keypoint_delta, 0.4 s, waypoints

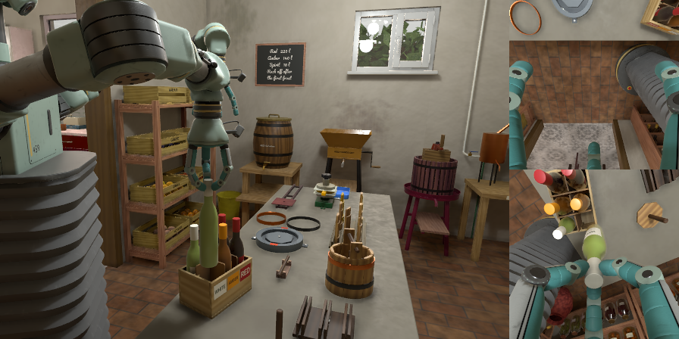R -101 200 739, 0 100 -1, 24 0 -97, 13, tips 0 -15 144, 13 7 144, -13 7 144. L -127 62 1159, 0 100 0, 20 0 -98, 142, tips 0 82 147, 71 -41 147, -71 -41 147. Base. Camera 536, 0 22 98, 100 -2 0

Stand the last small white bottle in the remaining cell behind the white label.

R499502531503499488497500515t500519489i475487482m525487482 L500500501499500499499500499 B500500500
